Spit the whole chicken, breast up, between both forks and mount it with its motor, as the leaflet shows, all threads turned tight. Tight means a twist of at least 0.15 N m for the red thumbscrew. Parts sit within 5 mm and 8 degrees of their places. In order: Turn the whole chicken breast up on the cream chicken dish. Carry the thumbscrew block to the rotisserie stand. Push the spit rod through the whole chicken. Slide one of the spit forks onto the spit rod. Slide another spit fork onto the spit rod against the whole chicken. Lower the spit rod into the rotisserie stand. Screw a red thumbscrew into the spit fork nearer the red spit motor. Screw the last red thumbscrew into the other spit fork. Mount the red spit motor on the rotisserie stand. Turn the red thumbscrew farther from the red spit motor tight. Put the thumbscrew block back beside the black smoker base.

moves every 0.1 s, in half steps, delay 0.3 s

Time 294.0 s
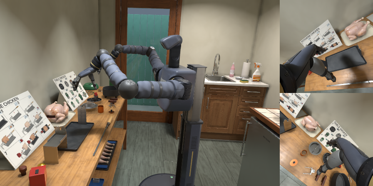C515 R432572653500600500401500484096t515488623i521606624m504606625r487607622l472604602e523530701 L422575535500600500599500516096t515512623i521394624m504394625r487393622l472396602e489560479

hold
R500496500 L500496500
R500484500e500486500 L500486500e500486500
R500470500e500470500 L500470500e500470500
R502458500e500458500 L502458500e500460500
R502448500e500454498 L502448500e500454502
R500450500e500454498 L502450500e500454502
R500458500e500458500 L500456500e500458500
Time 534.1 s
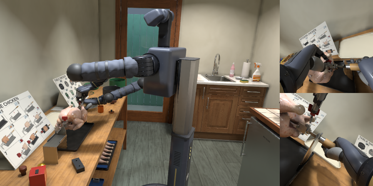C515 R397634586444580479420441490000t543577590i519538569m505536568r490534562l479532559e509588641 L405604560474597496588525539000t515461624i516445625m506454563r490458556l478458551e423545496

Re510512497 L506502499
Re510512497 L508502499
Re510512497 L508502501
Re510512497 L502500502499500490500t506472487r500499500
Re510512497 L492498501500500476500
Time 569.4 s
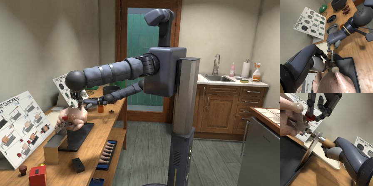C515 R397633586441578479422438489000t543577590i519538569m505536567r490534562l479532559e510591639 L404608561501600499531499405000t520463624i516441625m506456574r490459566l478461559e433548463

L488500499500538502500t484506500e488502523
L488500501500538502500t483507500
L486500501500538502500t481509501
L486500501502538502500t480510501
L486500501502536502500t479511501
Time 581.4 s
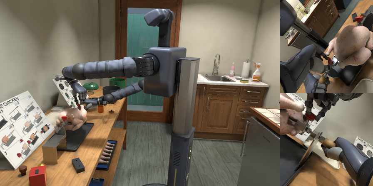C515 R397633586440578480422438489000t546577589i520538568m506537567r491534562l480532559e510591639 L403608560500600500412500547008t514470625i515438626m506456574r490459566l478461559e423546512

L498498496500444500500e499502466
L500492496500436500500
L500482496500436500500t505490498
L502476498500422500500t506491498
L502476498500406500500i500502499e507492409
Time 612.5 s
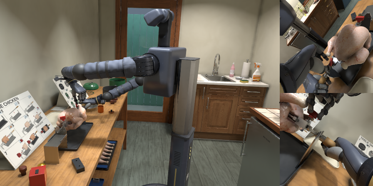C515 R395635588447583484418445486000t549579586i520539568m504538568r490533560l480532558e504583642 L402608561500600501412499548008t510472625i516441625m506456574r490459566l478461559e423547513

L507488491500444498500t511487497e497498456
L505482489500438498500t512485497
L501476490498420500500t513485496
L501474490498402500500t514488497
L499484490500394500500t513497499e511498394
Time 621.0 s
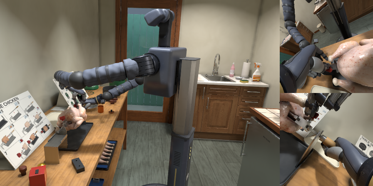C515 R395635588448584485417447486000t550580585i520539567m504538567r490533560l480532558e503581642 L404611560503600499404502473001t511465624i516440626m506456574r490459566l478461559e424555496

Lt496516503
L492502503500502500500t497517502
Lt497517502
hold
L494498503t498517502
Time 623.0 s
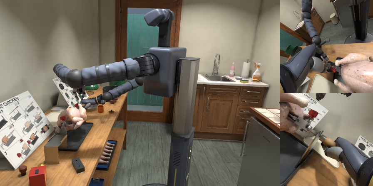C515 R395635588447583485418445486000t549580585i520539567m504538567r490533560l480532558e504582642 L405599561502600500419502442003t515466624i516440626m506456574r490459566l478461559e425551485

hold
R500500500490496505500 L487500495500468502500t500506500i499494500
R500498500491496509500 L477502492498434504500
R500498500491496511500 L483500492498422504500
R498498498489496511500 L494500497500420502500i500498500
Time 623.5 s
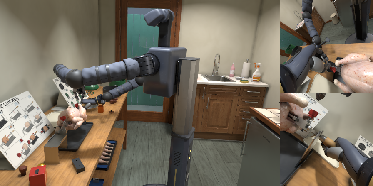C515 R395635588447583485418445486000t549580585i520539567m504538567r490533560l480532558e504582642 L404599561502600500421502439003t515466624i516440626m506456574r490459566l478461559e425551485

R498496498489496513500 L500500502502420502500e524484437
R498496498491496513500e518530482 L500500502500422500500
R498496498491496513500e520530480 L500498502500422500500
R498496498489496515500e531546467 L500500502500420500500
R498494498489496515500e536552458 L500498502502420500500
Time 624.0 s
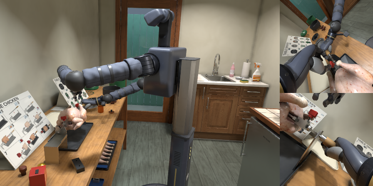C515 R394634587439578485423438487000t549580585i520539567m504538567r490534561l480532558e508589638 L401599559500600500483500401011t515472624i515435626m506456574r490459566l478461559e430549468

R500496498491496513500e535552454 L500500502502420500500
R502496500491496513500e536548456 L498500502500420500500
R504498500491496511500 L496500502500420500500
R506498501491498507500 L496502500500420500500
R508498501491498507500 L494502503500426500500
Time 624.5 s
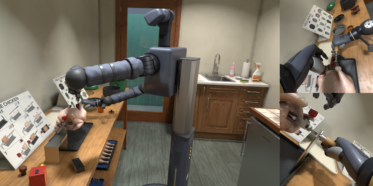C515 R392633587431571485431429486000t549580585i520539567m504538567r490534561l480532558e512596631 L402599559500600500554500416011t515472624i515435626m506456574r490459566l478461559e433545461

L494500505500452500500
hold
hold
hold
hold
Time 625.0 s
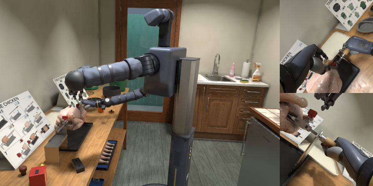C515 R391633587428567483434426488000t549579586i520539567m504538567r490534561l479532558e514600626 L401599559500600501592501460011t515472624i515435626m506456574r490459566l478461559e431549468

L498502504
L498504504
L496504504
hold
L498502504
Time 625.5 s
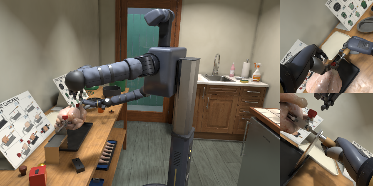C515 R391633587428567483433426488000t549579586i520538567m504538568r490534561l479532558e514601626 L401599559500600501592501460011t515472624i515435626m506456574r490459566l478461559e430549468

hold
hold
R507496505501496506500 L500508502498498498500
R507494507503496506500e505498514 L502516500498496498500
R507494507503496506500e504496516 L502522500
R509494507505498506500e497488530 L500524502
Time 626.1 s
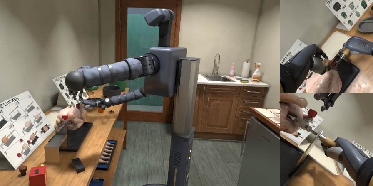C515 R391633587428567483434426488000t549579586i520538567m504538568r490534561l479532558e514601626 L401599559500600501592500460011t515472624i515435626m506456574r490459566l478461559e430549468

R509492507507496505500e494484539 L498524504
Re497486532 L498524504
R509490505500496504500i501503496m501502495r500504498e498492524 L500522502
Rm502502494r500504499e500492522 L500516500
Rt496506493m503502493r501505499e500494518 L500508502
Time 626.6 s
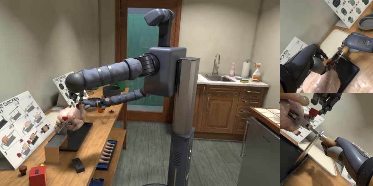C515 R391633587428568487434427484000t549581584i520539567m505539567r490534561l480532558e515601625 L401605559500600500592500462011t515472624i515435626m506456574r490459566l478461559e431551469

Ri500501493r500505500e499496514 L502506502
Ri500500492r499505501e499496512 L502502502
Rm500502494e499496512 Lt500501500
Re499496512
Re499496512
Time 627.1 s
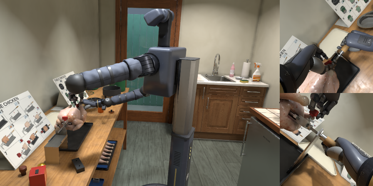C515 R392633588427568487434426484000t549581584i520540568m507538566r492534561l480532558e515600627 L401609559501600500592499462011t515471624i515435626m506456574r490459566l478461559e431553469

Re499496512
Re499496512 Lt499502501
Re499496512 L504498500
Re499494512 L504498498t499502500
Re497494512 L504498498
Re497496512 L502498498t498503500
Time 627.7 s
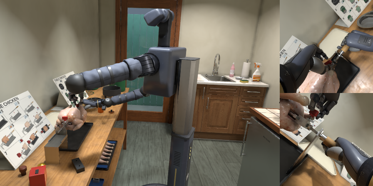C515 R392633588427567487435426484000t548581583i520540567m507537565r491535564l480532558e515600627 L401609559501600500592499462011t515471624i515435626m506456574r490459566l478461559e431553469

Re497496512
Re497494512
Lt497504501
hold
L502500500
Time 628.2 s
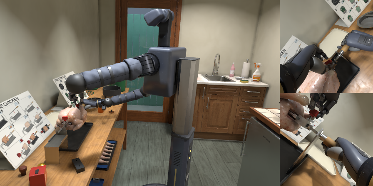C515 R392633588427567487435426484000t548581583i520540567m507537565r491535564l480532558e515600627 L401608559500600500592499462010t516471624i515435626m506456574r490459566l478461559e431553469

Lt498503500
Lt499495500i500505500
Lt500494500
Li501506500
Lt501494500i501506500
Lt501495500i501506500
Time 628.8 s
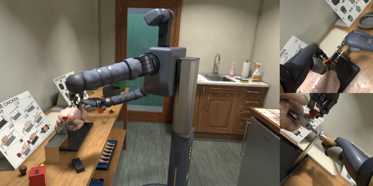C515 R392633588427567487435426484000t548581583i520540567m507537565r491535564l480532558e515600627 L401608559501600500592499462011t514472625i515436626m506456574r490459566l478461559e431552468

Lt500495500i500506500
Lt500498499i500504499
Lt501487495i502513494m500500498r500500499l501499499
Lt503476490i505523489m500500497r500500497l501499497
Lt504470486i506528485m500500497
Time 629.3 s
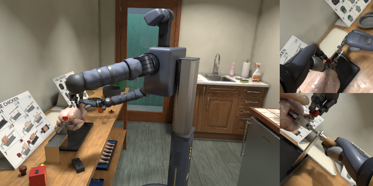C515 R392633588427567487435426484000t548581583i520540567m507537565r491535564l480532558e515600627 L401608559501600500592499462000t515464625i516444626m506456574r490459566l478461559e431552468

Lm500500497r500500497l501500497
Lm500500497r500500497l500500498
Lm500500497l500500498
Lt503472487m500500497r499500497l500500498
hold
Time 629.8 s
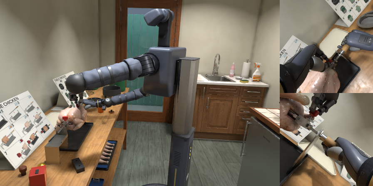C515 R392633588427567487435426484000t548581583i520540567m507537565r491535564l480532558e515600627 L401609559501600500592499462000t515462624i516446625m506456571r491459562l479461556e431553468

Lm500500497r500499497l500499498
hold
Lm500500497r500499498l500499498
L504496500
hold
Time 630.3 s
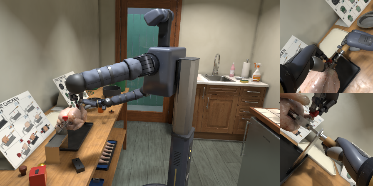C515 R392633588427567487435426484000t548581583i520540567m507537565r491535564l480532558e515600628 L401609559501600500592499462000t515462624i516445625m507456566r490459558l479460553e431553468

Lm500499499r500499499l500499499
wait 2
L502498498500480500500
L502498498500450500500
L502498500500432500500
L502498500498426500500
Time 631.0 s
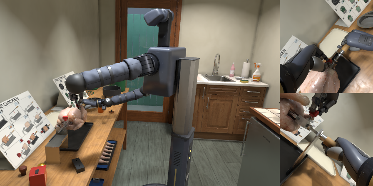C515 R392632588426567487435425484000t548581583i520540567m507537565r491535564l480532558e515600628 L401608559500600500592499462000t515462624i516445625m507455563r490458556l478458551e431552468

L502498498498430500500e484516564
R504494500 L504498498498438500500t507472487r499499500
L502498500500456500500
L502498502500474500500
L502498504500488500500
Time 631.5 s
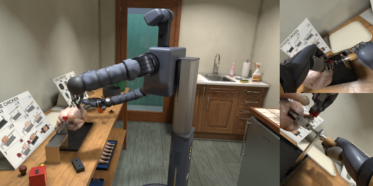C515 R392632588427567487435425484000t548581583i520540567m507537565r491535564l480532558e515600628 L401609559501600500598499519000t512462624i516446625m507455563r490458556l478458550e428558482

L503496506
L502496504
L502498504t509472487
hold
hold
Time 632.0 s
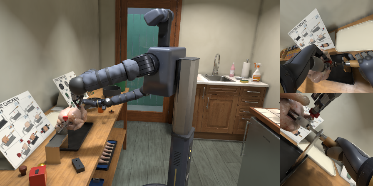C515 R392632588426566487435425484000t548581583i520540567m507537565r491535564l480532558e515600628 L401609560501600501591499541000t512462624i516446625m507455563r490457556l478458550e427560489

L502498502
L502498504
L503498506500508500500
L503498506500518500500
L504498502500536502500
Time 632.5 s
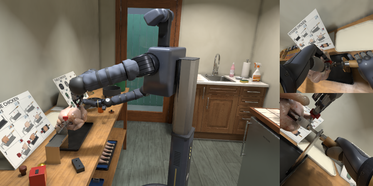C515 R392632588426566487435425484000t548581583i520540567m507537565r491535564l480532558e515600628 L401609560501600500591499541000t512462624i516446625m507455563r490457556l478458550e427560490

L504498500500556502500t510472487
L504498502500568500500
L504498502500570500500e510474443
L504498502502562500500
R502496500492496503500 L502498500500496500500
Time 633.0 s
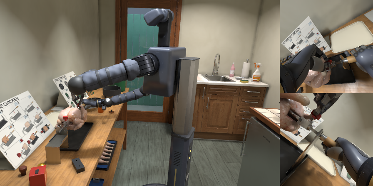C515 R392632588426566487435425484000t548581583i520540567m507537565r491535564l480532558e515600628 L401609561501600500599499515000t515462624i516446625m507455563r490457556l478458550e427558484

Re500500500 Lt503471486i505526486
R504496502e506506495 L502498504
Re503500506
Re497494514
L500498502500500500500
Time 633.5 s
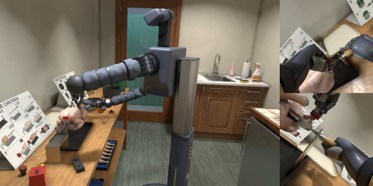C515 R391632588425565485437424485000t548581584i520539567m506537565r491535564l480532558e515600627 L401609561501600499599499490000t518462624i516446625m507455563r490457556l478458550e428556478

hold
Lt502472487i505527486
L502498502500512500500
L502498502500526500500
L502498500500534500500
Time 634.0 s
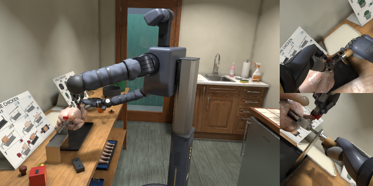C515 R391632588426565486436424485000t548581584i520539567m506537565r491535564l480532558e515601626 L401609561501600499600499490000t518462624i517445625m507455563r490457556l478458550e428556478

L500498500500538500500
L500498502500540500500
L502498502500538500500
L502498502502530500500
L500498502502520500500
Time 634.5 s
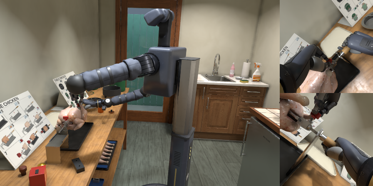C515 R392632588426566486436425485000t548581584i520539567m506537565r491535564l480532558e515601626 L401609561500600498594499467000t517462624i516445625m507455563r490457556l478458550e430554472

L500498502500514500500
L500498502500514500500
L502498502500514500500
L502498502500512500500t501472487i506528485
L500498502500520500500e501486492
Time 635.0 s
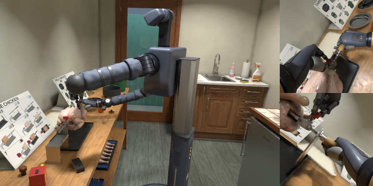C515 R392632588426566486436425485000t548581584i520539567m506537565r491535564l480532558e515601626 L401609561500600499583499444000t517462624i516445625m507455563r490457556l478458550e431553468

L500498502500532500500
L502498502500538500500
L502498500500538500500
L502498500500538500500
L502498502500540500500
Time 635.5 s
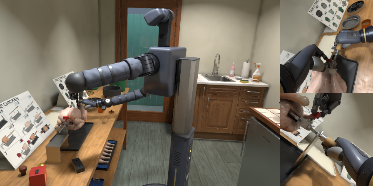C515 R392632588426566486436425485000t548581584i520539567m506537565r491535564l480532558e515601626 L401609561499600499571500429000t517462624i516445625m507455563r490457556l478458550e432550465

L500498502500540500500
L500498500500538500500
L502498500500538500500
L502498502500540500500t500472487
L502498502500540500500
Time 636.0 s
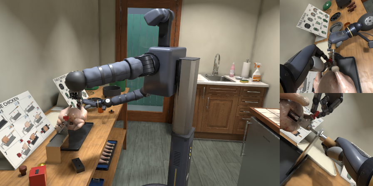C515 R392632588426566486436425485000t548581584i520539567m506537565r491535564l480532558e515601626 L401609561499600499540500408000t517462624i516445625m507455563r490457556l478458550e433548463

L502498502498540500500
L502498502498540500500
L502498500500538500500
L500498500500538500500
L500498500498540500500
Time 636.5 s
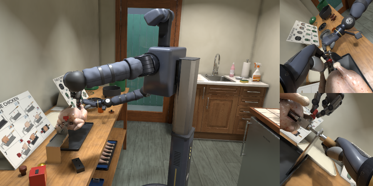C515 R392632588426566486436425485000t548581584i520539567m506537565r491535564l480532558e515601626 L402609561498600499504500400000t516462624i516445625m507455563r490457556l478458550e432549465

L502498500498540500500e489500525
L502498502500540500500
L500498500500538500500
L500498500500538500500
L502498502498540500500
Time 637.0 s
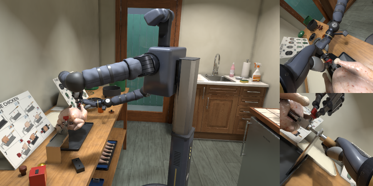C515 R392632588426566486436425484000t548581584i520539567m506537565r491535564l480532558e515601626 L402609561498600500468499405000t516462624i516445625m507455563r490457556l478458550e430551471

L502498500498540500500
L500498500500538500500
L500498500500538500500
L502498500498538500500
L502498500498538500500e490488535
